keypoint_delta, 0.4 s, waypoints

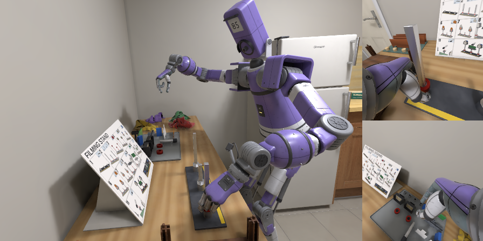R -114 121 1231, 6 97 -25, -97 0 -26, 11, tips 15 28 124, 15 65 125, 6 43 74, -10 41 65. L 61 431 551, -27 90 34, 77 -1 63, 27, tips 15 -18 125, 15 -76 125, 6 -44 72, -10 -40 64. Base. Camera 1283, -2 25 97, 100 6 0

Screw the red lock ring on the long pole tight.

R500500500504500501495500499t500500500i500500500m500500500r500500500 L519500533431500447492499423t500500500i500501500m500501502r500500502 B500500500
